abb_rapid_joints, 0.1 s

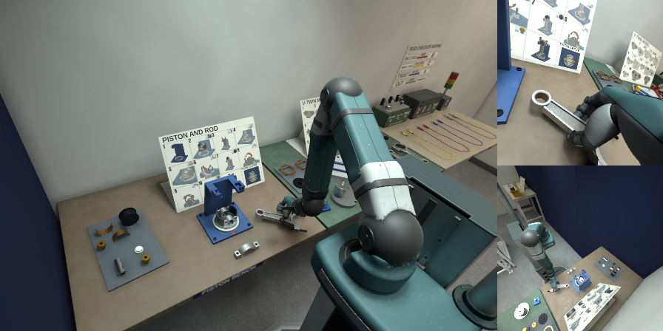R joints 109 57 133 -49 23, -50 -395 28, 19 -15 -97, -60 -80 0, 24, tips 15 27 124, 24 66 125, 6 67 125. Torso joints 796. Base. Camera 529 139 856, -47 -64 -61, -85 52 10
MoveAbsJ [109.3,57.2,132.9,-49.4,22.6], vmax, fine, tool0;
g_MoveTo 24.0;
Set_thumb [15.4,27.0,124.1];
Set_index [23.9,65.5,124.9];
Set_middle [5.9,66.6,124.9];
Set_torso [796.2];
Set_base [0.0,0.0,0.0];

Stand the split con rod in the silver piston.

MoveAbsJ [109.2,52.6,135.3,-47.3,22.6], vmax, fine, tool0;
g_MoveTo 9.5;
Set_thumb [18.7,57.1,112.9];
Set_index [21.8,49.8,119.8];
Set_middle [5.3,51.6,118.5];
